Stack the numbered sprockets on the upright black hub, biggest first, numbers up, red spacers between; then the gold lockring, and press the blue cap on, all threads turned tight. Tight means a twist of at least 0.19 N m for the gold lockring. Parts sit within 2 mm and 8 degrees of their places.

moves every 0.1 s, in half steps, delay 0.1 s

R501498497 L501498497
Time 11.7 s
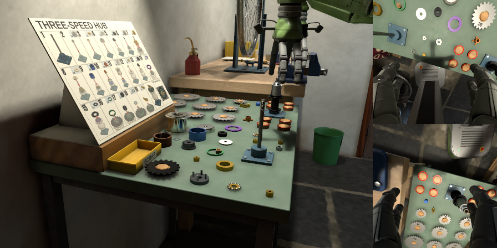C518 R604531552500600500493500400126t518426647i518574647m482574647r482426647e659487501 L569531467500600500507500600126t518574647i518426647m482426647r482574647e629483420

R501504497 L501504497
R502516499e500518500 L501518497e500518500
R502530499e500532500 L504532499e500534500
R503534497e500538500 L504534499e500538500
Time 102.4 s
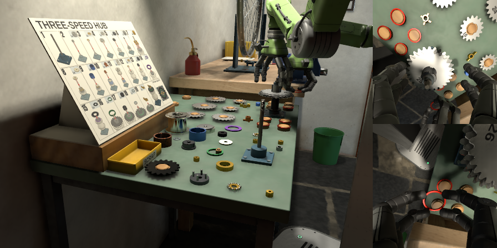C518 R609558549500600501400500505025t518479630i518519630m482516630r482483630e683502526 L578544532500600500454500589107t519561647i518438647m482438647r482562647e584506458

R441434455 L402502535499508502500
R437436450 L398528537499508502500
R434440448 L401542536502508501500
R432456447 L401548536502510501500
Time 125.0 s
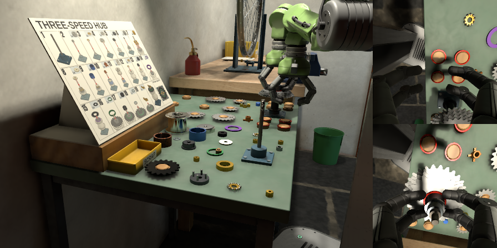C518 R584555530500600500400500505026t518478631i518520631m482519631r482480631e659507538 L585558491500600500406500534042t519529631i518471631m482471630r482529630e582499414

Rt500490501i500511500m500513500r500488500
R500496500t500490502i500511500m500512500r500488500
R502482501t500494501i500509500m500507500
R501464503t500498500i500502500m500501500r500499500
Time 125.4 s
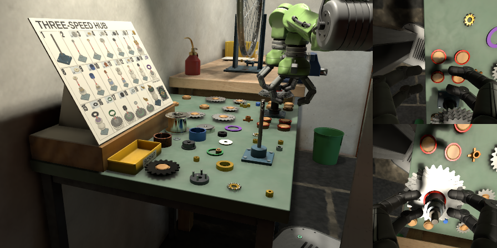C518 R584554530500600500400500505047t518468632i518531630m482530631r482469631e659507538 L585558491500600500406500534042t519529631i518471631m482471630r482529630e582499414

R497448505t500503499i500498500m500498500r500502500
R492442509500498500500t500504499i500496500r500503500
R473448528500494500500
R454462549500492500500
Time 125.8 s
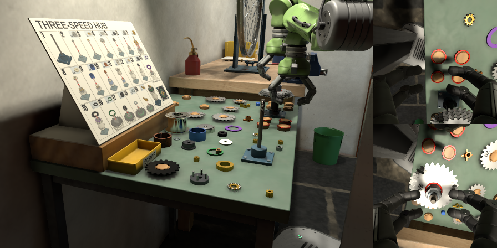C518 R583544531500600500400500504045t518470631i518530631m482530631r482470631e657503538 L585558491500600500406500534042t519529631i518471631m482471630r482529630e582499414

R439488566500490500500r500501500
R432516573500490500500
R431534575500490500500
R431540575502490501500e434506515
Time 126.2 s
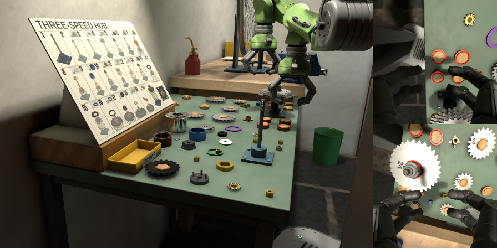C518 R570543545500600499400500497043t518471631i518529630m482529631r482471631e645501537 L584558491500600500406500534042t519529631i518471631m482471630r482529630e582499414

R433540576502488501500
R434540574501488503500
R434542574501490503500
R432542573501490503500
